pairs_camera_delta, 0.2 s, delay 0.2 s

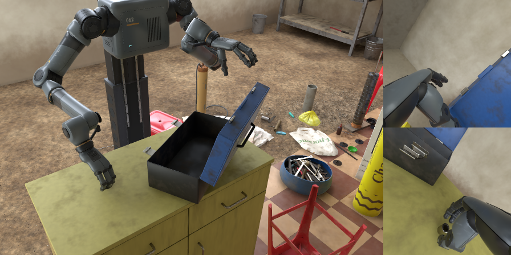R -326 196 1234, -3 83 56, 77 38 -51, 39, tips 17 20 123, 26 75 125, 6 75 124, -15 75 121. L 173 -223 1242, 45 87 21, -68 18 71, 96, tips 17 13 122, 29 -106 123, 6 -107 125, -18 -107 121. Camera 884, 2 -83 -55

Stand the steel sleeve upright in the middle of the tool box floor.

R: position x=+0 y=+8 z=+5 rotation rx=-0.1 ry=+0.0 rz=+0.0 grip=+1 index index_x=+0 index_y=-1 index_z=+0 middle middle_x=+0 middle_y=-1 middle_z=+0 ring ring_x=+0 ring_y=-2 ring_z=+0 | L: position x=+0 y=+0 z=+0 thumb thumb_x=+0 thumb_y=+0 thumb_z=+1 index index_x=+0 index_y=+0 index_z=+0 middle middle_x=+0 middle_y=-1 middle_z=+0 ring ring_x=+0 ring_y=+0 ring_z=+0
